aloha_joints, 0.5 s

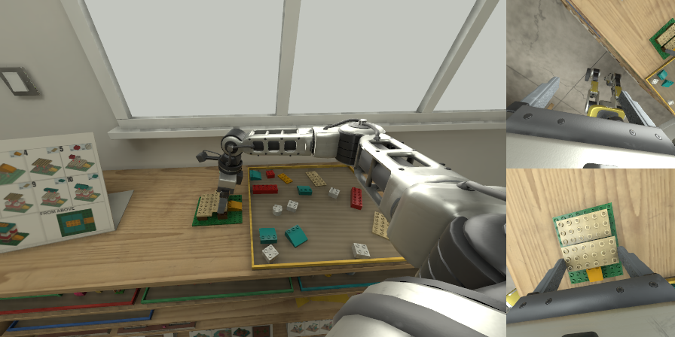R joints 82 46 -91 92 -92 69 164, 510 -183 57, 13 22 -97, 88 -48 1, 95. L joints -12 141 44 101 144 -97 41, 338 221 397, 0 0 -100, 0 -100 0, 110. Torso joints 389. Base. Head -33 35. Camera 114 -48 459, 69 -45 -57, -54 -84 0
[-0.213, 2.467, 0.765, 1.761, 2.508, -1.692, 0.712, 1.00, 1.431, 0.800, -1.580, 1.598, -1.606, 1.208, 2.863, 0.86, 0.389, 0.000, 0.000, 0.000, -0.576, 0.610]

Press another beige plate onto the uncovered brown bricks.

[-0.213, 2.467, 0.765, 1.761, 2.508, -1.692, 0.712, 1.00, 1.412, 0.791, -1.590, 1.591, -1.624, 1.194, 2.867, 0.77, 0.389, 0.000, 0.000, 0.000, -0.575, 0.610]
